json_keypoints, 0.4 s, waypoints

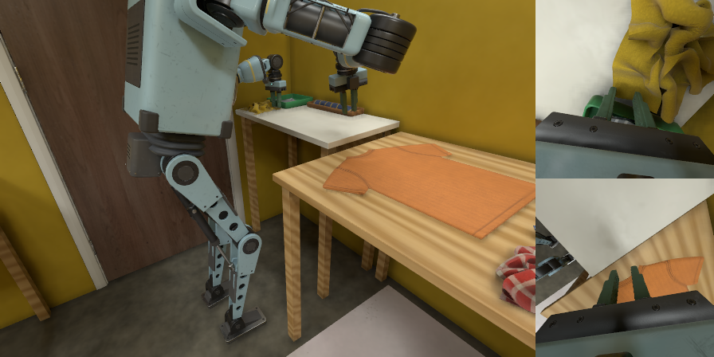R 447 -233 902, 18 1 -98, 92 -35 17, 23. L 536 341 822, 0 0 -100, -16 99 0, 30. Base. Camera -293 -889 1127, 46 77 -44, 84 -54 -6
{"right": {"points": [425.5, -233.5, 1019.8, 427.2, -225.2, 898.2, 466.7, -240.2, 905.2]}, "left": {"points": [535.9, 341.1, 941.7, 531.7, 365.6, 821.6, 539.8, 316.2, 821.7]}, "base": [0.0, 0.0, 0.000]}

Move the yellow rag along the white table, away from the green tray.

{"right": {"points": [425.6, -233.4, 1019.4, 427.3, -225.1, 897.8, 466.8, -240.3, 904.9]}, "left": {"points": [534.7, 343.8, 932.7, 530.4, 368.1, 812.7, 538.7, 318.8, 812.8]}, "base": [-0.1, 0.2, 0.001]}
